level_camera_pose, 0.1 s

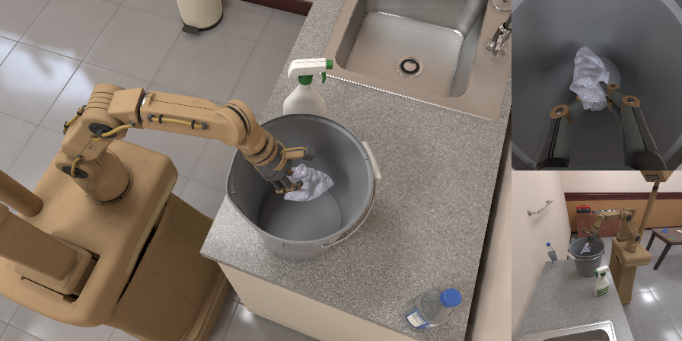R 17 802 356, 43 90 -4, -11 0 -99, 0, tips 0 -6 121, 10 6 124, -10 6 123. Camera 1961, -7 90 43, 100 7 0
R504700339543590496489500401000t500500500i500500500m500500500

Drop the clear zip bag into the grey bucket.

R504702339542591495488500401000t500528479i500474483m500478486
